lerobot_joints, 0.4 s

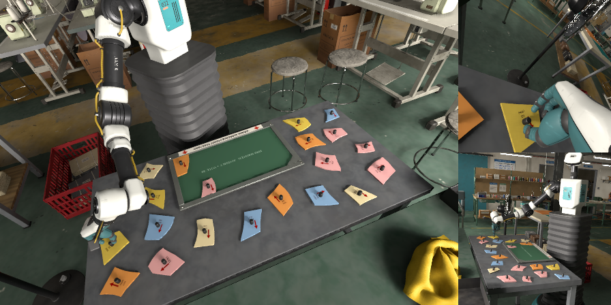R joints 20 38 48 3 -92 118, 297 -656 40, 0 0 -100, -76 -65 0, 13, tips 15 27 125, 15 68 126, 6 43 74, -10 41 66, -22 39 60. Torso joints 445. Base. Camera 872 -585 737, -51 47 -72, 76 64 -13
{"j1.pos": 20.0, "j2.pos": 37.8, "j3.pos": 47.7, "j4.pos": 2.9, "j5.pos": -92.5, "j6.pos": 118.3, "grip.pos": 14, "thumb_x.pos": 15.5, "thumb_y.pos": 27.0, "thumb_z.pos": 124.7, "index_x.pos": 15.4, "index_y.pos": 67.6, "index_z.pos": 125.5, "middle_x.pos": 6.1, "middle_y.pos": 43.3, "middle_z.pos": 74.0, "ring_x.pos": -10.0, "ring_y.pos": 40.5, "ring_z.pos": 65.8, "little_x.pos": -21.6, "little_y.pos": 39.0, "little_z.pos": 59.7, "t1.pos": 445.4, "forward.pos": 0.0, "left.pos": 0.0, "turn_left.pos": 0.0}

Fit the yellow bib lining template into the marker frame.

{"j1.pos": 21.4, "j2.pos": 36.5, "j3.pos": 43.5, "j4.pos": 1.3, "j5.pos": -89.3, "j6.pos": 118.5, "grip.pos": 3, "thumb_x.pos": 14.6, "thumb_y.pos": 34.8, "thumb_z.pos": 124.7, "index_x.pos": 15.5, "index_y.pos": 60.3, "index_z.pos": 125.6, "middle_x.pos": 5.8, "middle_y.pos": 43.5, "middle_z.pos": 73.7, "ring_x.pos": -10.0, "ring_y.pos": 40.7, "ring_z.pos": 65.7, "little_x.pos": -21.4, "little_y.pos": 39.0, "little_z.pos": 59.7, "t1.pos": 445.4, "forward.pos": 0.0, "left.pos": 0.0, "turn_left.pos": 0.0}
